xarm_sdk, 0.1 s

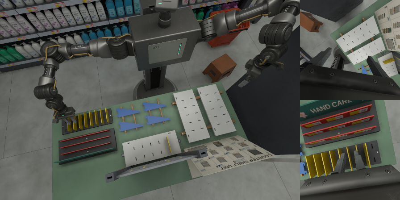R 322 -687 114, 38 0 -93, 0 -100 0, 26. L 381 379 379, 0 0 -100, 71 -70 0, 110. Base. Camera 667 -220 1109, -35 8 -93, 23 97 -1
right.set_servo_cartesian([321.5, -687.1, 113.7, -179.8, -22.1, 0.0])
right.set_gripper_position(202)
left.set_servo_cartesian([381.0, 379.5, 379.0, 179.9, 0.1, 45.2])
left.set_gripper_position(850)
base.move(0.0, 0.0, 0.0)

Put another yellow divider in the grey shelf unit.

right.set_servo_cartesian([301.6, -729.4, 90.2, -180.1, -22.0, 0.0])
left.set_servo_cartesian([381.0, 379.6, 377.9, 179.9, 0.1, 45.2])
